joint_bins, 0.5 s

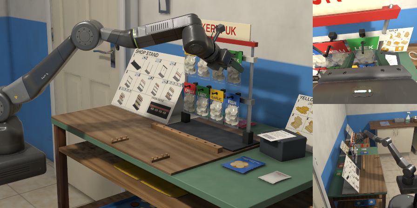R joints 48 59 17 45 64 -52, 702 -563 298, 86 -1 -51, -1 -100 0, 63. Torso joints 392. Base. Camera -591 -1712 617, 61 75 -26, 78 -63 1

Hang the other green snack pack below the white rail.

128 128 129 128 128 127 182 128 128 128 128
